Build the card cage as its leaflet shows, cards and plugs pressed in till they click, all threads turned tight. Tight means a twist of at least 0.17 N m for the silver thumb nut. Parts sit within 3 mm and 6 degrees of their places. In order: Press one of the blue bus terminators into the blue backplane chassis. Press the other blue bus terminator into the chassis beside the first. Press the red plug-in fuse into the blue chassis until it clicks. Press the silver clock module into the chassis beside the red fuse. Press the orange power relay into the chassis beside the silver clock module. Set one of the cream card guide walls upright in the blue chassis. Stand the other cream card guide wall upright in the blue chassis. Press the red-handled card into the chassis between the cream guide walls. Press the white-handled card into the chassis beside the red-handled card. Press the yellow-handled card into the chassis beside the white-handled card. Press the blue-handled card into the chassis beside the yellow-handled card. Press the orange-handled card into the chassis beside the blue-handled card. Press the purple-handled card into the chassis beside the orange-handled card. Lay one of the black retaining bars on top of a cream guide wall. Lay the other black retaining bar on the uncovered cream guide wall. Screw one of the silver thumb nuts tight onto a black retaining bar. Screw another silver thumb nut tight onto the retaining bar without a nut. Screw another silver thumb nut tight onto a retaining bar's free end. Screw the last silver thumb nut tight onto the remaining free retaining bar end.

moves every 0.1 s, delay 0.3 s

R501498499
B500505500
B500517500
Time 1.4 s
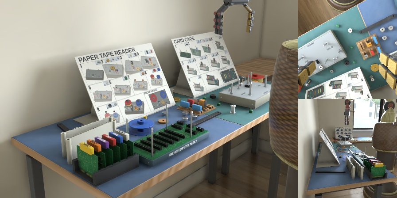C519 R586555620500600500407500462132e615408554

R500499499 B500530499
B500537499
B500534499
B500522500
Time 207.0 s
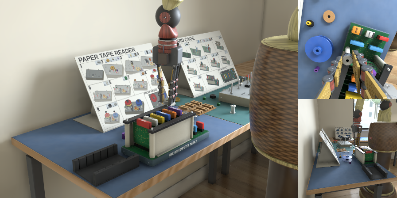C519 R515600549500600500580500440023e550432536

R503498500499558500500
R502499499499558500500
R502499499500558500500
R502499499499558500500
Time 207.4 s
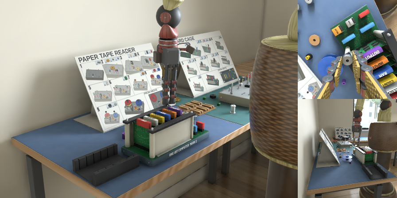C519 R515600549500600500520500402023e551432536

R502498499499558500500
R502498499499558500500
R502498499500558500500
R502498499500558500500
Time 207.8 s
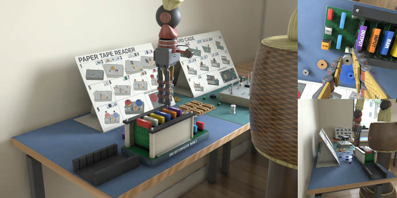C519 R515600549500600501441500419023e551432536

R502498499500558501500
R502498499499558501500
R502498499499558501500
R501498499499558500500
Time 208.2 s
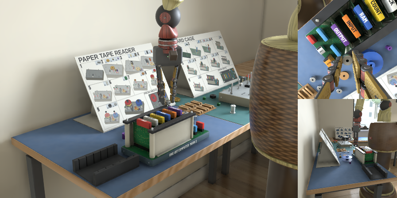C519 R515600549501600501400501500023e551432536

R501498499500558500500
R501498499500558500500
R501498500500558500500
R501498500500554501500
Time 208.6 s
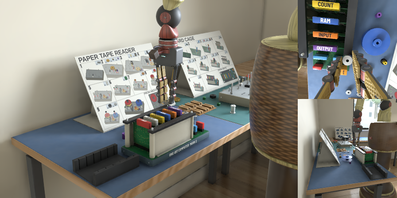C519 R515600549500600500425500566023e551432536

R502498500500535501500
hold
hold
hold
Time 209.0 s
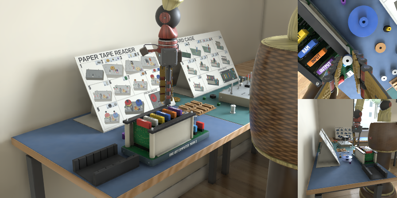C519 R515600549500600501504499600023e551432536

R501498500499500500510
R501498500499500500507e486498504
R502498500500500500500
hold
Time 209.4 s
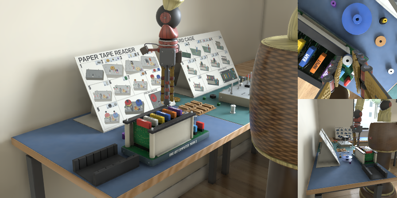C519 R515600549500600501509499600023e551432536

hold
hold
R501499500500488500500
R500499500500466500500
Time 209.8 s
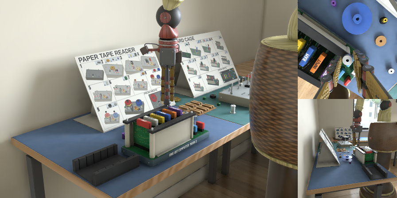C519 R515600548500600500509500600030e550432537

R501499500500449500500
R501498500500443500500
R502498500500442500500
R501498500500442500500
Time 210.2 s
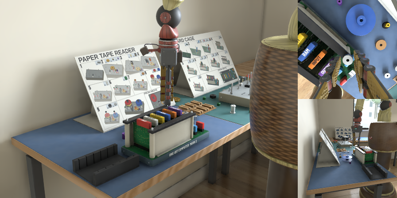C519 R515600548500600500478500598030e550432537

R502499500500442500500
R502498500500442500500
R502498500500442500500
R501498501501442500500
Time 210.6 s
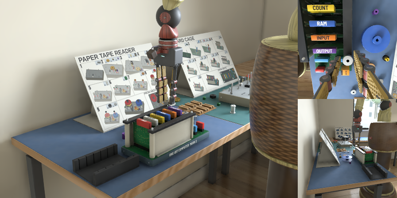C519 R515600548500600500413500549030e550432537

R501499501501442500500
R501498500500442500500
R501498500500442500500
R502498500500442500500
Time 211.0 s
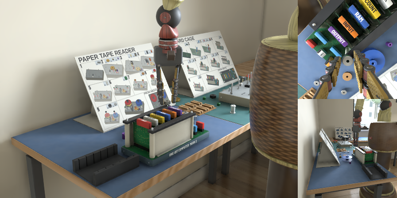C519 R515600548500600501405500469030e550432537

R502499500500442500500
R501499501500442500500
R501499501500442500500
R501498500501443500500
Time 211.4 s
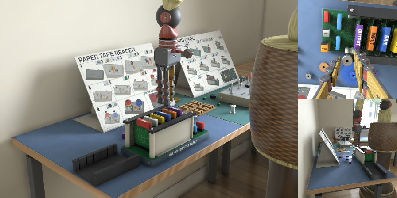C519 R515600548500600500450500413030e550432537

R501498500501443500500
R501498500500442500500
R501499500500442500500
R501499500500442500500
